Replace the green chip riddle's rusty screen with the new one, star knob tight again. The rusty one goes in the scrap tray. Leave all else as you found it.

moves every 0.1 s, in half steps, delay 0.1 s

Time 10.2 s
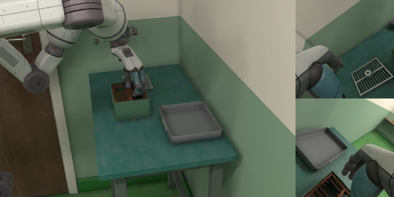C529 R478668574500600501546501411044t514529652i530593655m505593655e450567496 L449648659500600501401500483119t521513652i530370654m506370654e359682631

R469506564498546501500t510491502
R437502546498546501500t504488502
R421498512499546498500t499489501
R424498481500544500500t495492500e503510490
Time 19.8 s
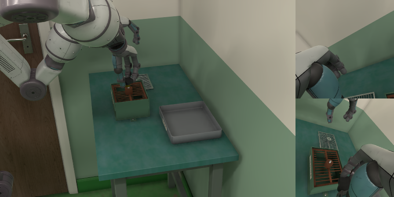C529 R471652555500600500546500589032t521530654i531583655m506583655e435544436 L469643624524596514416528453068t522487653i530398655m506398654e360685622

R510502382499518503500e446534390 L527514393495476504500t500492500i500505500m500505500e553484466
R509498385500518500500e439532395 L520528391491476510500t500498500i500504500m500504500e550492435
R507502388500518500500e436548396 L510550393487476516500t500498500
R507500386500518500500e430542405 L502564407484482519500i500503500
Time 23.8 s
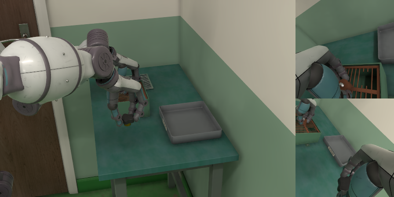C529 R475652491499600500573501568032t521530654i531583655m506583655e394567382 L471676588500600500428500431022t521463652i530420654m505422653e362689596

L501452502m501508497
L502434499
L507422495e550476478
L524426484e556472452
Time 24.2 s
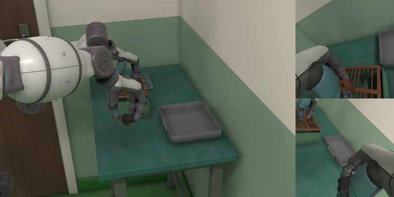C529 R475652491499600500573501568032t521530654i531583655m506583655e394567382 L471668588500600500428500431022t521463653i530421655m506422654e367687595

L548446468e563466452
L574466454500502500500e569458484
L592482445e577448526
L599492440500504500500e578438547
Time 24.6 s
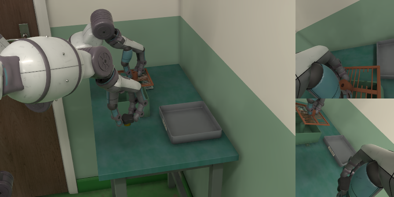C529 R475652491499600500573501568032t521530654i531583655m506583655e394567382 L482656581500600500428500431022t521463653i530421655m506422654e384677590

L601498439e577434537
L601496439499504498500e573432523
R499500498502500499500 L599498435e572430513
R499500498 L599496435e572420515
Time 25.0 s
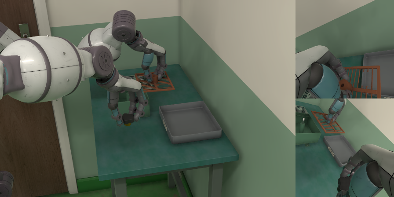C529 R475652491499600499573501568032t521530654i531583655m506583655e394567382 L500656570499600501426499432022t521463653i530421655m506422654e396667595

L600496437499504498500e575408516
L595502441e569408512
L585512449e557418503
L567532458497502497500e538438504
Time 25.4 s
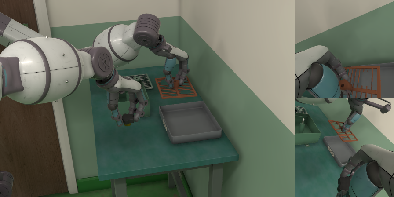C529 R475652491500600500573500568032t521530654i531583655m506583655e393568381 L519656558499600501425500434022t521463653i530421655m506422654e411649596

L547560471e516470502
L524584484497502497500e501496513
Rt504531491 L508592493e491514514
L502576499e487520511
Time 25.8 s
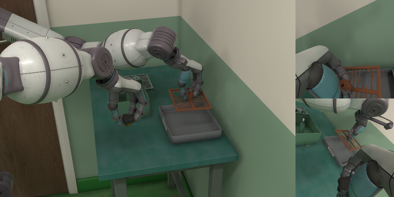C529 R475652491500600500573500568032t521530654i531583655m506583655e393568381 L530667551499600501424500434022t521463653i530421655m506422654e416640596

L498556501
L498532501
hold
hold
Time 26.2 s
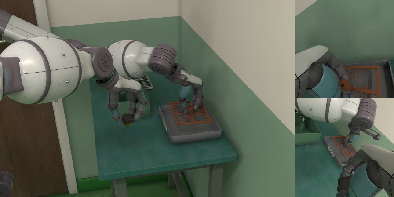C529 R475652491500600500573500568032t522530654i531583655m506583655e393568381 L530680551500600500424500435022t521463653i530421655m506422654e414644597

hold
hold
L500508500
L500520500
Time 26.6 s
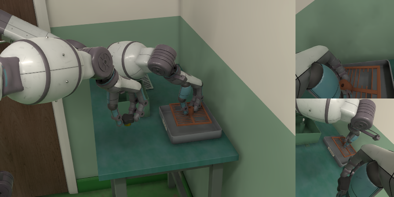C529 R475652491500600500573500568032t522530654i531583655m506583655e393568381 L530681551500600500424500435022t521463653i530421655m506422654e414644597

L498536501
L498540501
L498540501
L499532498
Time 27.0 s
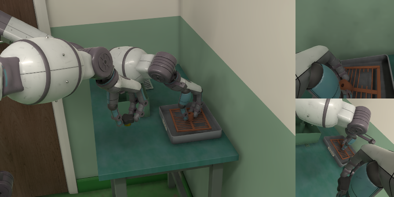C529 R475652491500600500573500568032t522530654i531583655m506583655e393568381 L530688551500600500424500435022t521463653i530421655m506422654e413646596

L499522498
L499514498
hold
Rt502531491
